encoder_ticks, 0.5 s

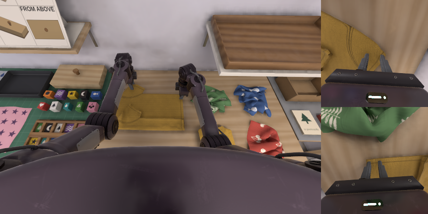R joints 20 -5 -6 76 -20 -97 118, 547 -128 828, 0 0 -100, -100 0 0, 20. L joints 36 -3 -4 54 9 -90 85, 625 188 828, 0 0 -100, 100 -1 0, 33. Torso joints 791. Base. Head 0 62. Camera 121 0 1483, 47 0 -89, 0 -100 0
2280,1997,1974,2908,1823,949,3385,20,2459,2013,2002,2657,2154,1027,3018,33,791,0,0,2048,2050,2754

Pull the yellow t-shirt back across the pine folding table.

2282,2000,1969,2893,1827,963,3385,42,2462,2010,2003,2638,2154,1043,3019,43,791,0,0,2048,2050,2754
